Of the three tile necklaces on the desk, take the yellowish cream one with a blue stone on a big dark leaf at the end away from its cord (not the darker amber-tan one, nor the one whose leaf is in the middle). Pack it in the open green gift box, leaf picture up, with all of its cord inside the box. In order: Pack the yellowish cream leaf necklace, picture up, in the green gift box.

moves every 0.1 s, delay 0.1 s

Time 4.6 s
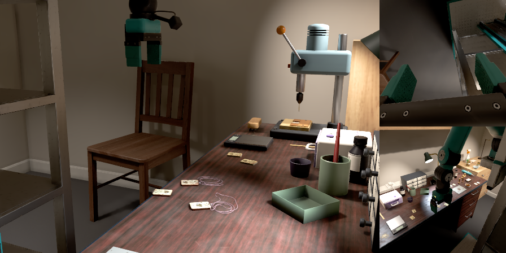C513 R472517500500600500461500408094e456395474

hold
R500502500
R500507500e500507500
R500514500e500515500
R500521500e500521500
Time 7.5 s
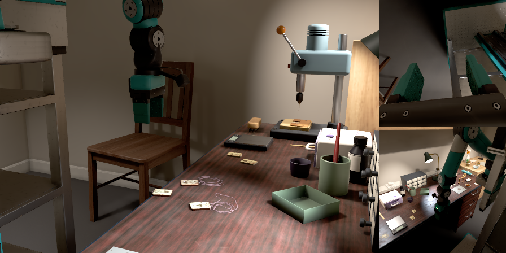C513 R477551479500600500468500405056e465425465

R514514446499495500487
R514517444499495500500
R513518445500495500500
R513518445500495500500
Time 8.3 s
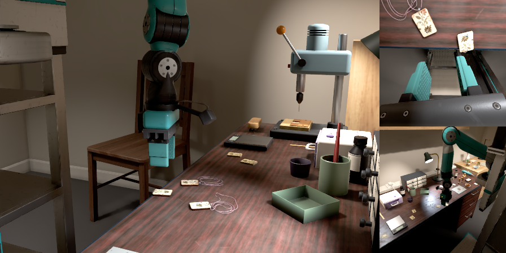C513 R488565436500600501482501402043e492437437

R505514478499497500500
R503512489
R501509496500499499500
hold
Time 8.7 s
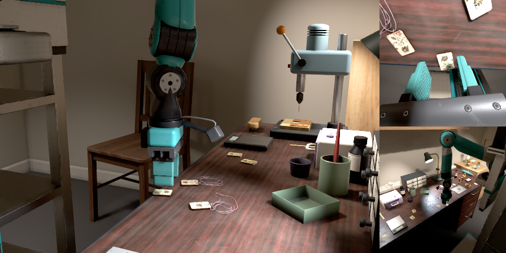C513 R490570430500600500485500401043e495441431

R500502500
hold
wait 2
R500501500
R500503500
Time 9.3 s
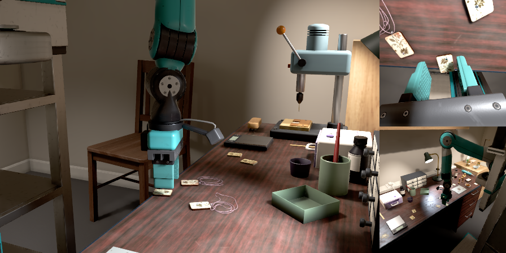C513 R490570430500600500486500401043e496443432

R500505499
R499506499500500501500
R499506499
R500506499
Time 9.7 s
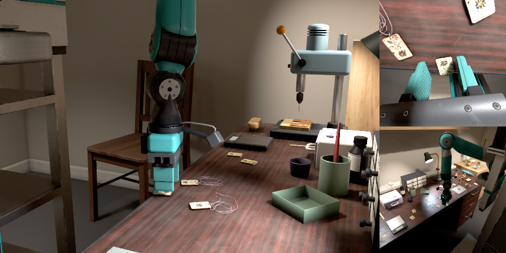C513 R490572429500600500486500401043e496444431

R500506499
R500506499
R500506500
R500506500
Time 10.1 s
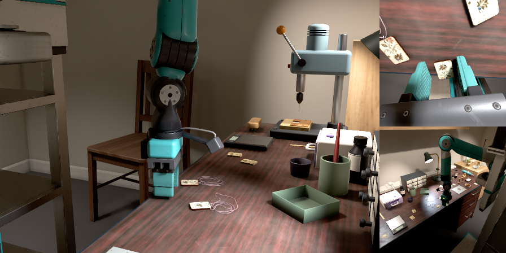C513 R490575429499600500486500401043e497447431

R500505500
R500505500
R500500500
hold
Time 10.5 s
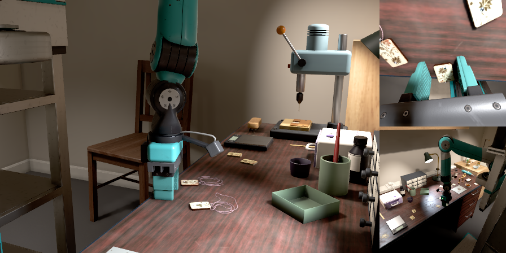C513 R490576429500600500486500401043e498449431

hold
hold
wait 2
R500500500500500500472
hold
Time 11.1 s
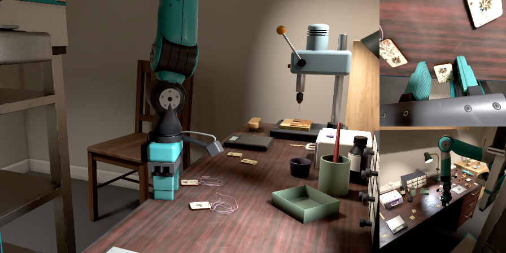C513 R490576429500600500486500401043e498449431

R500499500
hold
hold
hold
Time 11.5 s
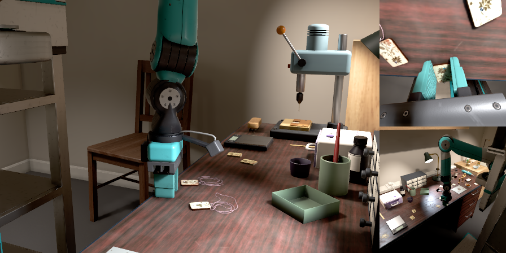C513 R490576429500600500486500401025e498448431

hold
hold
hold
R500499500
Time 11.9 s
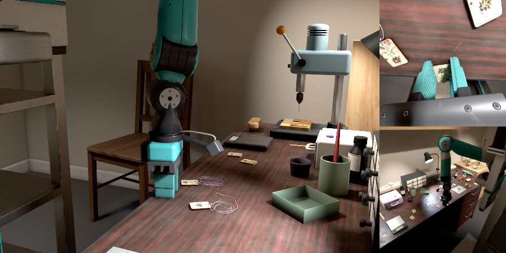C513 R490576429500600500486500401025e498448431

R500495500
R500488500500499499500
R500476500
R500464500500500500500
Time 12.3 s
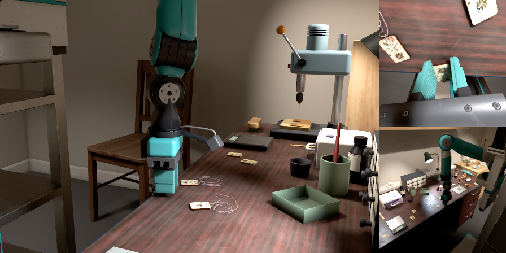C513 R490573429500600500486500401025e497446431

R500452500
R500446500
R500443500
R500441500
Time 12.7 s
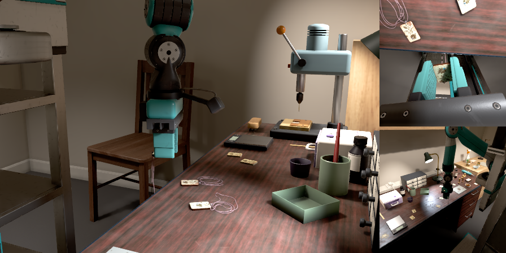C513 R490549429500600500486500401025e485421428

R500443500
R500440500
R501442500500498500500
R503442499500496500500
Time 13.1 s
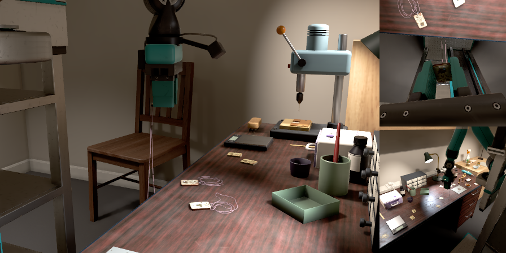C513 R490528429500600500486500401025e471405424

R508445498499492501500
R513451498499489501500
R521460497500486500500
R527471495500483500500
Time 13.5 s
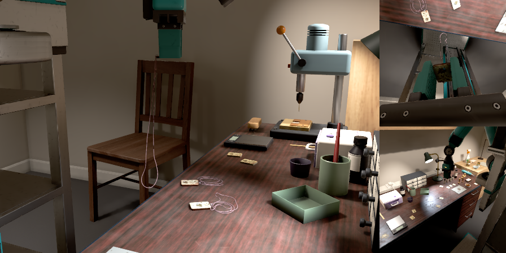C513 R493506428500600500499500400025e452392418

R535484494500482500500
R540493493500483500500
R547499491500483500500
R552500490500484500500
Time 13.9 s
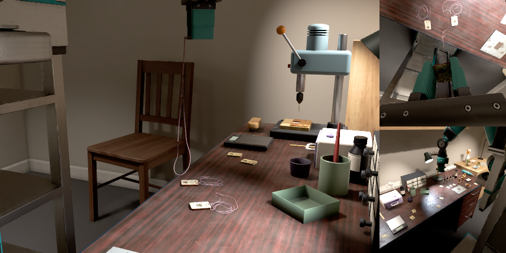C513 R508500426500600500523500403025e453393416

R556501489500485500500
R557500489500487499500
R556500490500491499500
R555500490500494499500
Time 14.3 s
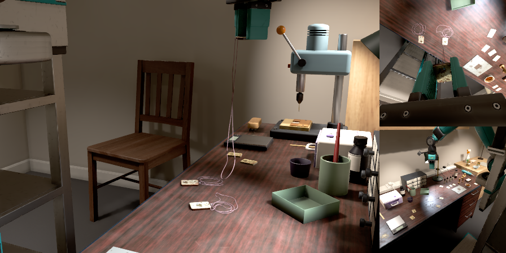C513 R531500421500600500543500410025e468401415

R549501491
R545501491
R536500493
R531500494
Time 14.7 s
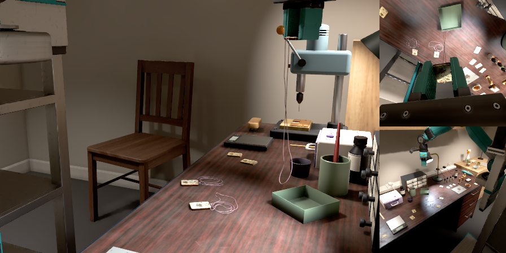C513 R551500417500600500546500411025e481413413

R524500496
R518501497
R510500498
R505500499
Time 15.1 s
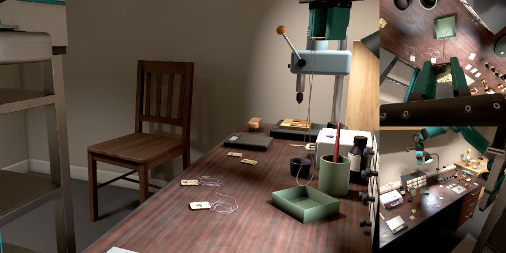C513 R560500416500600500546500411025e487421412

hold
hold
hold
hold
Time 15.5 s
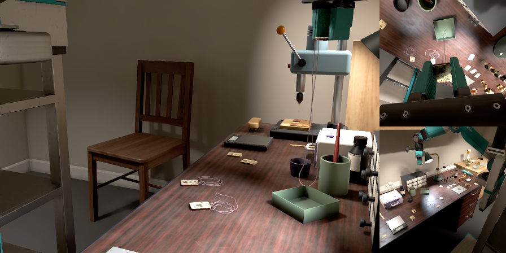C513 R561500415501600500546500411025e488422412

hold
hold
hold
hold
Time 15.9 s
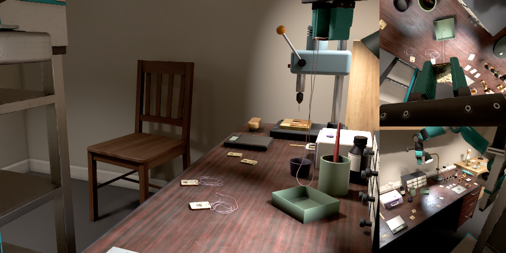C513 R561500415501600500546500411025e488422412

R500501500
R500504500499500501500
R500511500
R500518500
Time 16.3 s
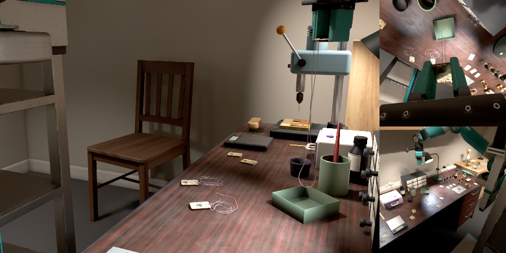C513 R561502415500600499546500411025e489423413

R500526500
R500534500
R500540500
R500542500
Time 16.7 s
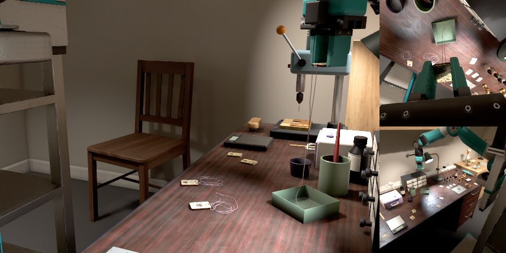C513 R561513415499600499546500411025e491427413

R500542500
R500542500
R500543500
R500543500
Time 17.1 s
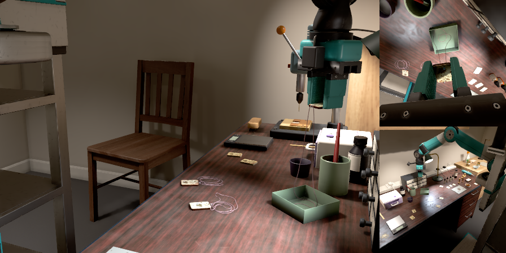C513 R561531415499600499546500411025e496436413

R499542500
R498543499
R495542497
R491543495
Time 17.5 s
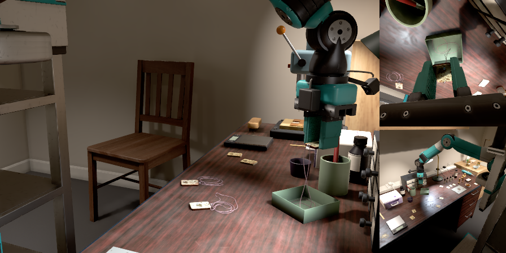C513 R560551415499600499546500411025e501451413

R490543495
R492540496
R495536498
R497532499
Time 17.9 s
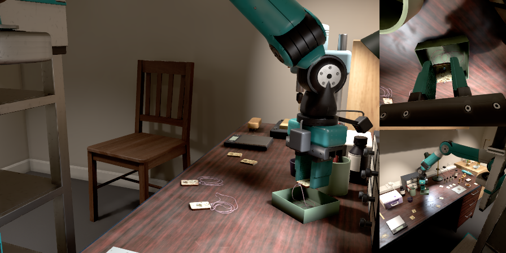C513 R557566413499600499546500411025e503459412

R500523500
R500515500
R500507501
hold
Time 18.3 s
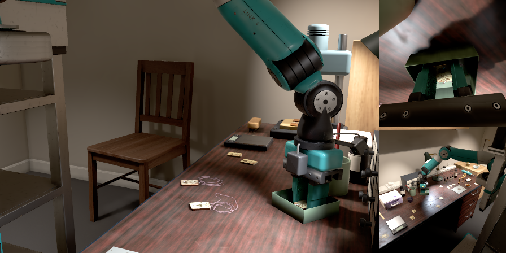C513 R557575413500600499546500411025e504468412

R500501500
hold
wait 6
R500500500500501500510
hold
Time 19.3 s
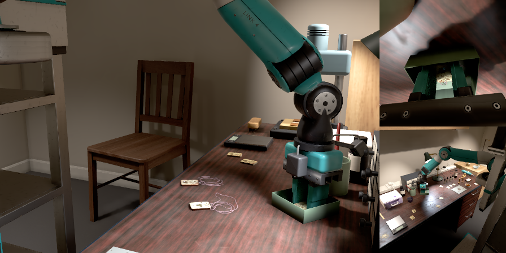C513 R557575413500600499546500411026e504468412

hold
hold
hold
hold
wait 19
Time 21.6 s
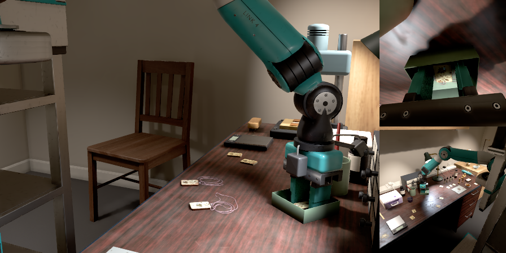C513 R557575413500600499545500411035e504468412

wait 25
R500497500
R500491500
R500481500
R501470500
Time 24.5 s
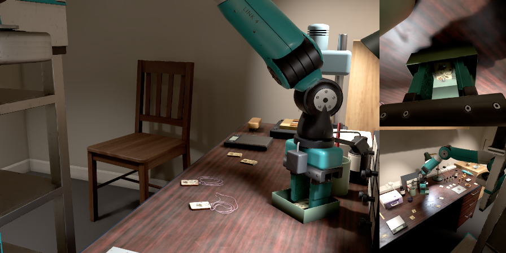C513 R557573413500600499545500411035e504467412

R497460499500500500525
R491452496
R484453492500500500534
R480461489
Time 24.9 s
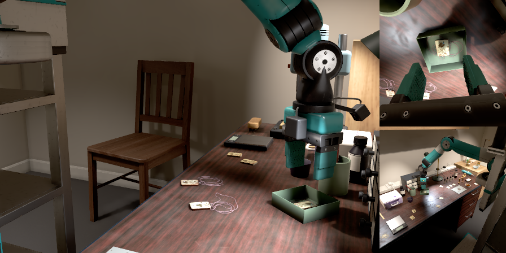C513 R555556412500600499545499411071e501452412

R482473490
R490487495
hold
R500500500
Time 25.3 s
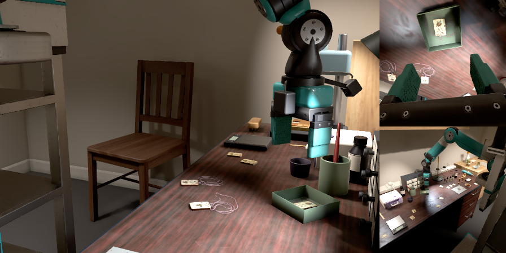C513 R549547409500600500545500411080e497438409

hold
hold
hold
hold
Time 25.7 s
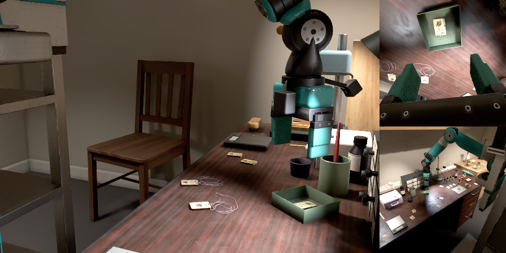C513 R549547409500600499545500411080e497438409

hold
hold
hold
hold
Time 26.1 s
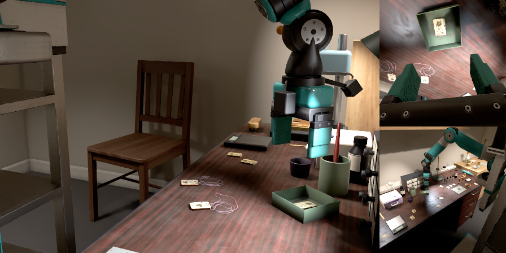C513 R549547409500600499545500411080e497438409

done
